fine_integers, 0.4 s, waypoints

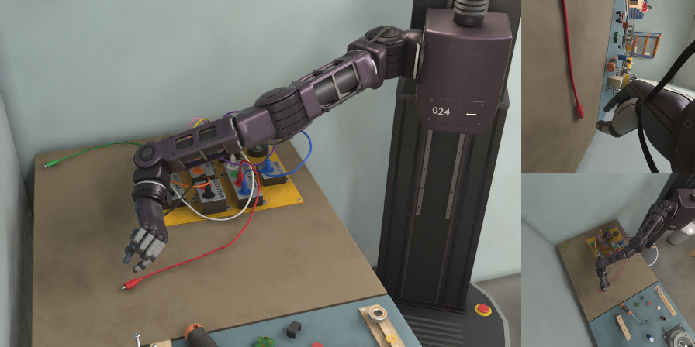R 600 -551 51, 68 -41 -61, 55 83 5, 9, tips 12 24 104, 13 55 106, 5 37 62, -8 34 56, -18 33 50. Base. Camera 1415 -99 829, -81 -21 -55, -24 97 -1
60006,-55109,5060,6723,21400,-2633,939,1237,2378,10425,1281,5466,10556,538,3687,6198,-843,3368,5557,-1780,3290,4995,0,0,0

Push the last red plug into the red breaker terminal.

59703,-55331,1925,6628,21437,-2578,1387,1237,2078,10425,1281,5766,10556,530,3612,6174,-852,3384,5496,-1757,3288,5002,-1,1,0
